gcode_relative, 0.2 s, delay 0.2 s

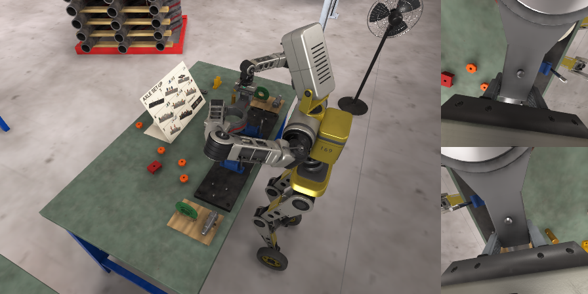R 402 -201 1011, 0 0 -100, 100 0 0, 48. L 403 140 1011, 0 0 -100, -100 0 0, 48. Base. Camera 12 930 1933, 29 -61 -74, -90 -43 1

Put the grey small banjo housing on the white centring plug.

T1 G91 G1 X-27.8 Y9.2 Z-10.5 A0.0 B0.0 C0.0 S37.8
T2 G91 G1 X-28.3 Y8.5 Z-11.3 A0.0 B0.0 C0.0 S37.9
